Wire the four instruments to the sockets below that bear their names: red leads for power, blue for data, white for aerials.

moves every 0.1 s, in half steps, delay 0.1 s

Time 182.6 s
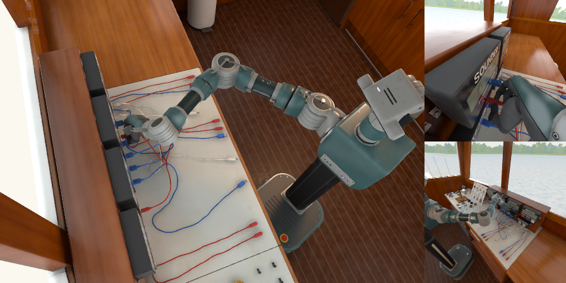C562 R443745378451585482466500594001t517535606i518557608m506545563r490543557l478541552e528707426

R487496484497506503500t506531475i508470473l500500499
R487496484499506504500t506529476m500500499
R486496484499504504500t507528477i508468472
hold
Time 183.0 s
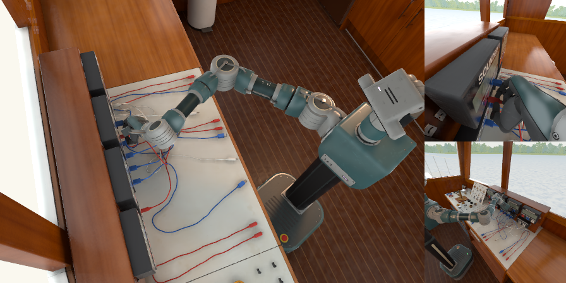C562 R442744377448584484470500595000t515539605i518561608m506545563r490543557l478541551e527707423

hold
hold
hold
hold
R500498498t504515490i504480489
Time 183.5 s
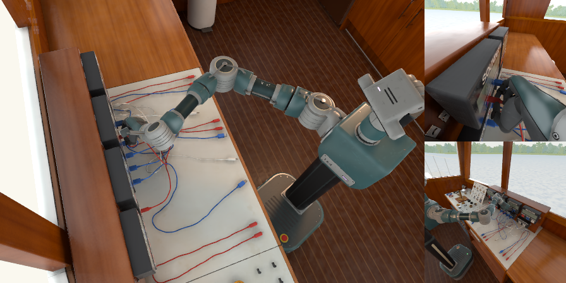C562 R441744376448584484471500596000t515539604i518561608m506545563r490543557l478541551e526707422

R505498503t500499500i500499500
R505498505500500500500i500501500
R505498505t500499499i500502500
R511498507501498496500t500499500i500502500
